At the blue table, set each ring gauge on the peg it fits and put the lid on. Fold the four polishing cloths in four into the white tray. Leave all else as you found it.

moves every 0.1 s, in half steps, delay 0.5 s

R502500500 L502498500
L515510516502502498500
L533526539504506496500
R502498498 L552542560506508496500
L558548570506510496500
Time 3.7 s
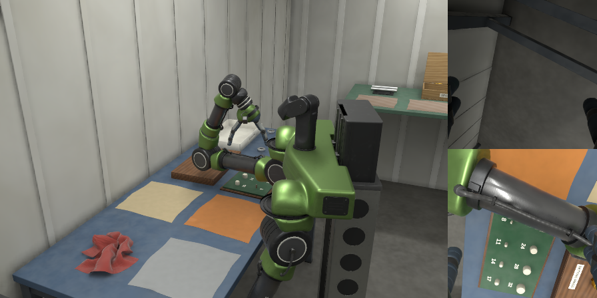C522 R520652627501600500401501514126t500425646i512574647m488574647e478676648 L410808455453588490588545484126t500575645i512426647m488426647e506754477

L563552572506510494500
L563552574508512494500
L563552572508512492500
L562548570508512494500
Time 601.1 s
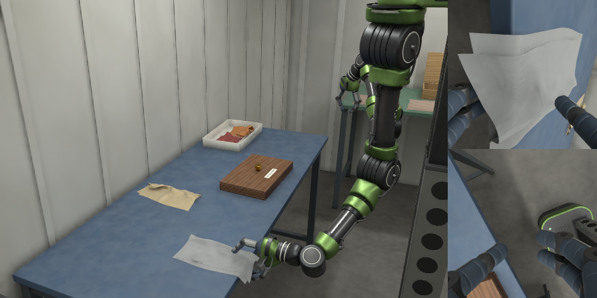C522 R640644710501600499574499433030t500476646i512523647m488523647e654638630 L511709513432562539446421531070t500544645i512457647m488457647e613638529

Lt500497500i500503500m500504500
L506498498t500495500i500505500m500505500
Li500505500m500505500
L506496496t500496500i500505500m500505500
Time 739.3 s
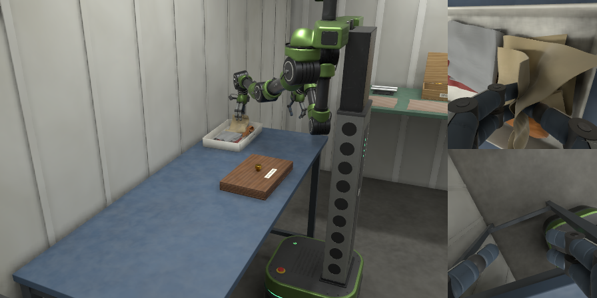C522 R606695852499600500575500434050t500466645i512533647m488533647e622683766 L518690821483591461537542583000t500504642i512493646m488493645e549631746

hold
hold
L498500494498500500500
L498500490
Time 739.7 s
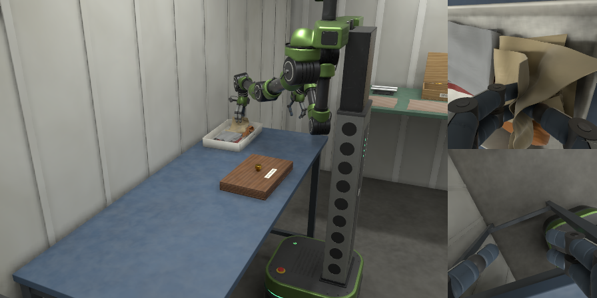C522 R606695852499600500575500434050t500466645i512533647m488533647e622683766 L518693821482590461537543582000t500504642i512493646m488493645e549631746

L496500488
L496500486498498502500
L496500486
L496500486498500502500
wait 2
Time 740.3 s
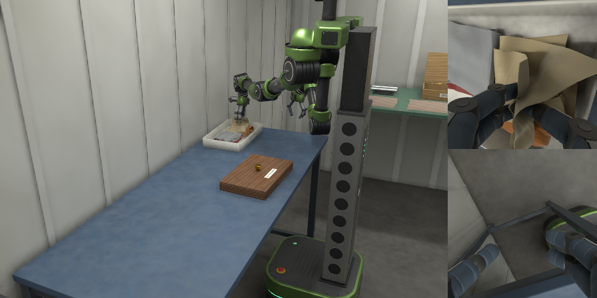C522 R606695852499600500575500434050t500466645i512533647m488533647e622683766 L517693821482590460537544582000t500504642i512493646m488493645e549631746

hold
hold
hold
Lt500488494i500513494m500511495
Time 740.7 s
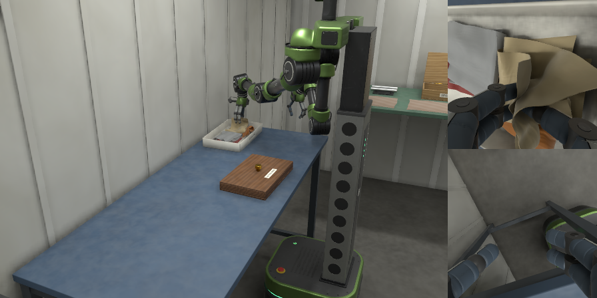C522 R606695852499600500575500434050t500466645i512533647m488533647e622683766 L516693819482589459536545582000t500504642i512493646m488493645e549633745

Lt500498498i500504497m500503498
Lt500511502i500492500m500492500
Lt500518504i500486501m500487502
Lt500519504i500485502m500486502
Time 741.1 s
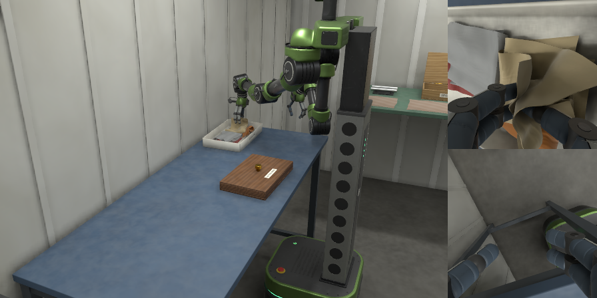C522 R606695852499600500575500434050t500466645i512533647m488533647e622683766 L516694819481589459537545581000t500504642i512493646m488493645e549633745

Lt500511502i500491501m500491501
Lt500503500
Lm500499500
hold
hold
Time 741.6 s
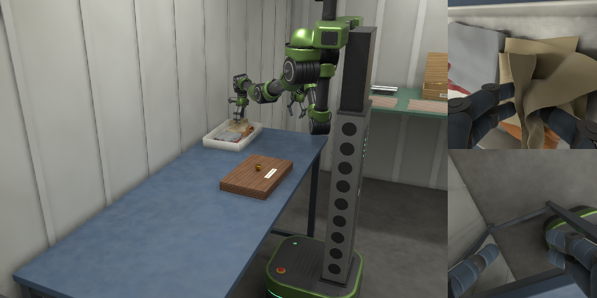C522 R606695852499600500575500434050t500466645i512533647m488533647e622683766 L516693819481589459537545581014t500516645i512485646m488485646e549633745

hold
hold
hold
hold
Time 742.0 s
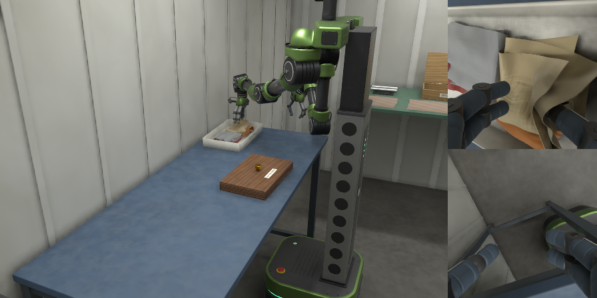C522 R606695852499600500575500434050t500466645i512533647m488533647e622683766 L516693819481589459537545581026t500522645i512479647m488479646e549633745

hold
L504498502502500498500
L506496510504500498500
L508494514506500498500
L511492516506500498500
L511492516506500498500
L511490516508500498500
L511488516508500496500
L511484516510500496500
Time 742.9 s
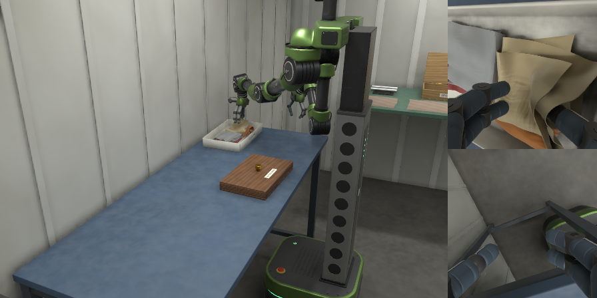C522 R606695852499600500575500434050t500466645i512533647m488533647e622683766 L517693820482590460537544582026t500522645i512479647m488479647e548632745

L509482516510500496500
L506480514512500496500t500504500i500497500m500496500
L502472510514500494500
L498462504516500493500t500504500i500496500m500496500
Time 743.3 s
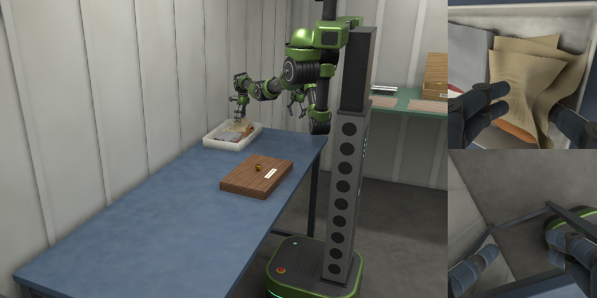C522 R606695852499600500575500434050t500466645i512533647m488533647e622683766 L518692823483592464538540584026t500522645i512479647m488479647e549630747

L490452498520500491500t500508500i500492500m500492500
L482444491522498489500t500504500i500495500m500496500
L471438479526498489500t500511500i500489500m500489500
L465436469526496489500t500503500i500496500m500496500
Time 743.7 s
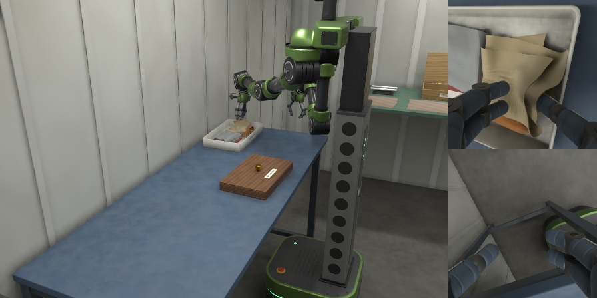C522 R606695852499600500575500434050t500466645i512533647m488533647e622683766 L520689827486594469539534586029t500524645i512477647m488477647e549630747

L457436459526496489500t500510500i500489500m500489500
L450436454524494489500t500503500i500496500m500497500
L446436452524494489500t500511500i500489500m500489500
L448440454524494489500t500514500i500487500m500487500
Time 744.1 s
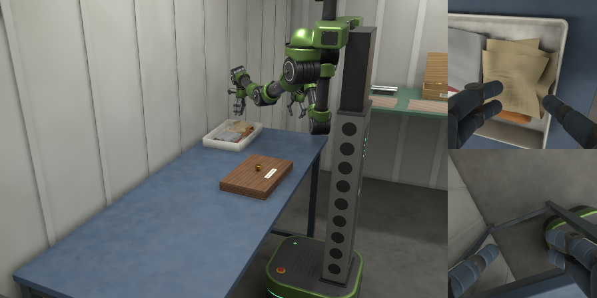C522 R606695852499600500575500434050t500466645i512533647m488533647e622683766 L518681827491598480540521589042t500530645i512471647m488471647e547636743

L465458465t500512500
hold
L498492492502500500500
L502498498
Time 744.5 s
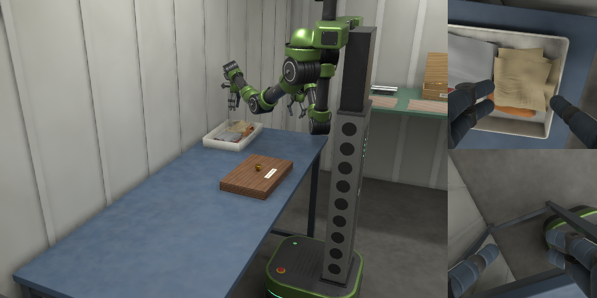C522 R606695852499600500575500434050t500466645i512533647m488533647e622683766 L510670821498600496538505592059t500538645i512462647m488463647e542643736

hold
L502500498t500497500i500503500m500503500
L512506494t500494500i500504500m500504500
L524514491498500500500t500497500i500503500m500503500
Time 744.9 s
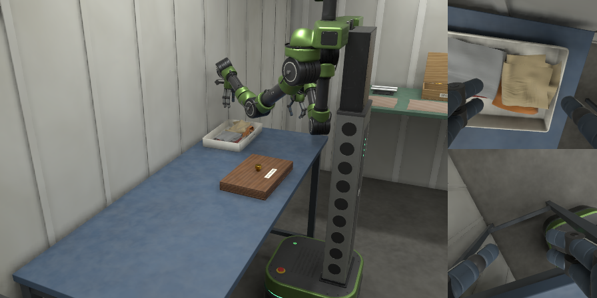C522 R606695852499600500575500434050t500466645i512533647m488533647e622683766 L504664816502600505536495593083t500551646i512450647m488451647e537646730

L534522489t500497500i500502500m500502500
L536522489t500491500i500508500m500508500
L536524487498502500500t500495500i500505500m500505500
L534522487498502502500t500495500i500505500m500505500
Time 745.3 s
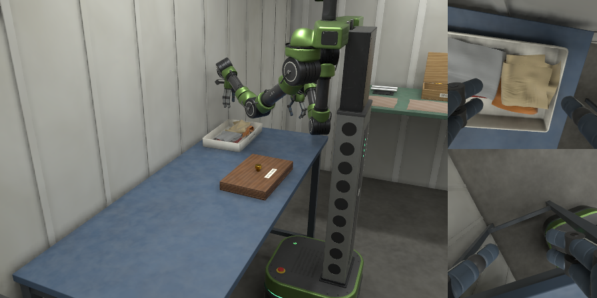C522 R606695852499600500575500434050t500466645i512533647m488533647e622683766 L504664816502600505536495593082t500550645i512451647m488451647e537646730

L534524487t500499500i500501500m500501500
L534522489498500502500t500494500i500504500m500504500
L536524489498500500500t500497500
L536522489498500500500t500495500i500505500m500505500
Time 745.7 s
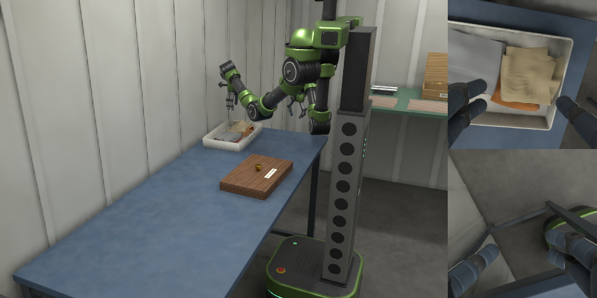C522 R606695852499600500575500434050t500466645i512533647m488533647e622683766 L510668815502600504537496593069t500543646i512456647m488457647e540650729

L536524487498502500500t500495500i500505500m500505500
L534522487498502500500t500495500i500509500m500509500
L534524489498502500500t500495500i500505500m500505500
L532524491t500495500i500505500m500505500
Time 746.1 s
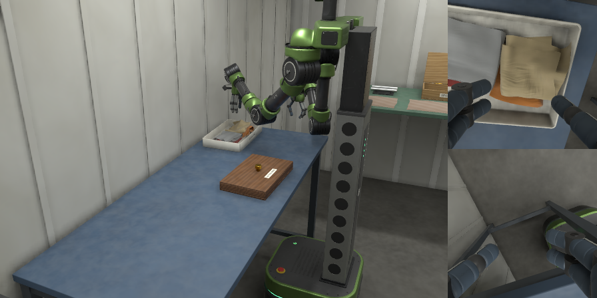C522 R606695852499600500575500434050t500466645i512533647m488533647e622683766 L515672813501600503537497593061t500538646i512460647m488460647e544654727

L528526491498502502500t500495500i500505500m500505500
L522528491t500495500i500505500m500505500
L518530491t500495500i500506500m500506500
L514530494500502500500t500495500i500506500m500506500
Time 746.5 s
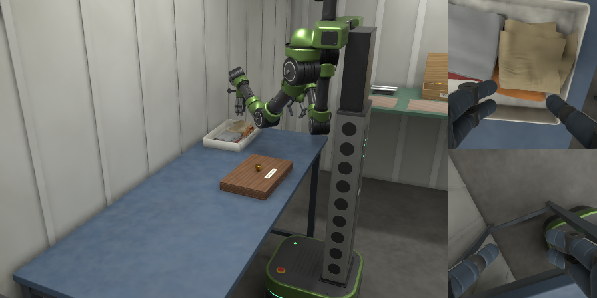C522 R606695852499600500575500434050t500466645i512533647m488533647e622683766 L521676811501600501538499592049t500533646i512467647m488467647e548658724

L514532494t500495500i500506500m500505500
L514530496500502500500t500495500i500506500m500506500
L514530496500502500500t500497500i500503500m500503500
L512530494500504500500t500493498i500505499m500506499
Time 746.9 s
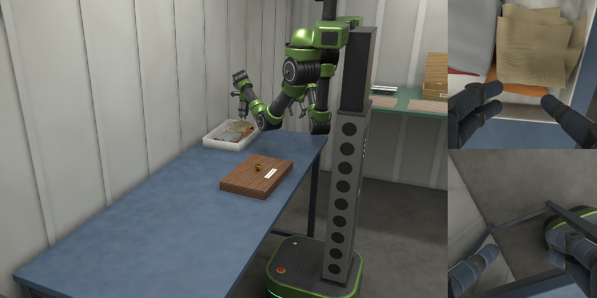C522 R606695852499600500575500434050t500466645i512533647m488533647e622683766 L526681810500600500539500592038t500527646i512472647m488472647e551661722

L508520494t500498500i500503500m500503500
Lt500494498i500505498m500505498
L502500498t500501501i500501500m500500501
Lm500499500
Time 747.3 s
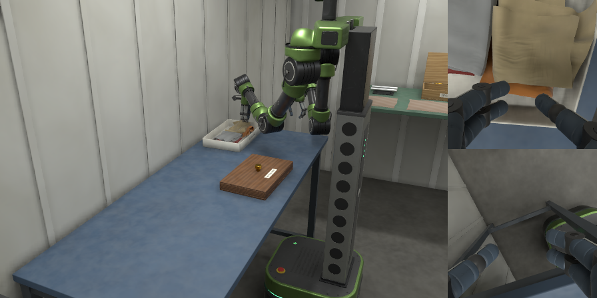C522 R606695852499600500575500434050t500466645i512533647m488533647e622683766 L528687810500600500540500592026t500522646i512479647m488479647e553663720

hold
hold
L502506498i500499500
L502514498
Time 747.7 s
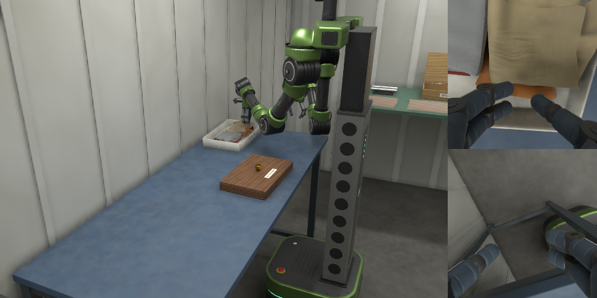C522 R606695852499600500575500434050t500466645i512533647m488533647e622683766 L529690809500600500541500591016t500517644i512483646m488483646e554664719

L502520498
L500520498
L500520498
L502522498
L502522498
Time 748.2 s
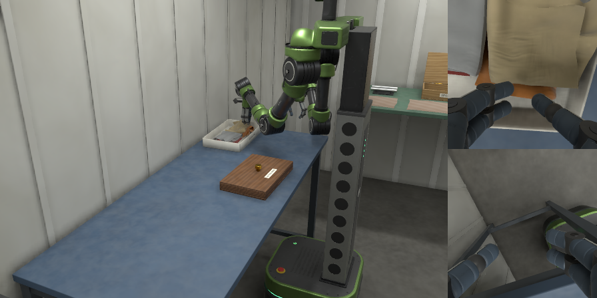C522 R606695852499600500575500434050t500466645i512533647m488533647e622683766 L529690809500600500541500591019t500519646i512482646m488482646e554664719

L502520498
L502520498
L502520498
L502522498
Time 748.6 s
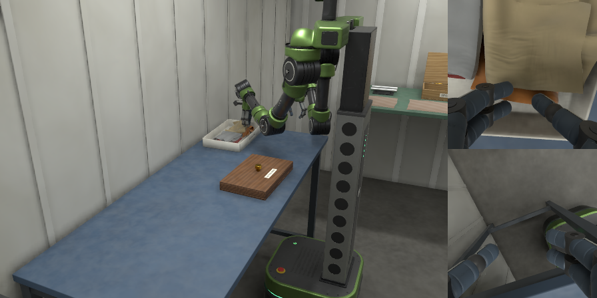C522 R606695852499600500575500434050t500466645i512533647m488533647e622683766 L529694810500600500541500591020t500519646i512482646m488482646e554665718

L500520498
hold
L500506498
hold
